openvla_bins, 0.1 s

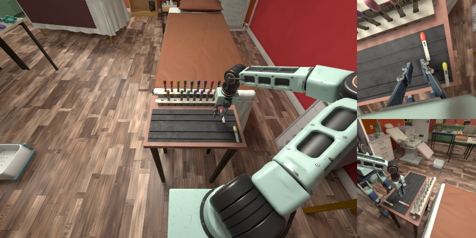R 225 -26 823, -1 54 84, 100 3 -1, 27. Base. Camera 714, 0 -61 -80

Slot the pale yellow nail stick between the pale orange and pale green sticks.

138 136 124 113 128 129 50 128 128 128
